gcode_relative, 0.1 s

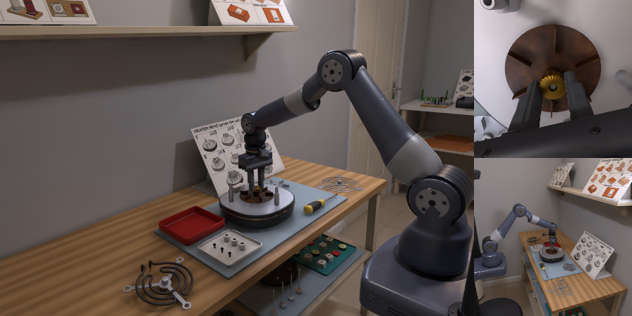R 607 5 112, 1 0 -100, 21 98 0, 28. Base. Camera -108 803 571, 67 -67 -31, -72 -69 -5

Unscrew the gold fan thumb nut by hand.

G91 G1 X0.0 Y0.4 Z0.0 A0.0 B0.0 C0.0 S39.1
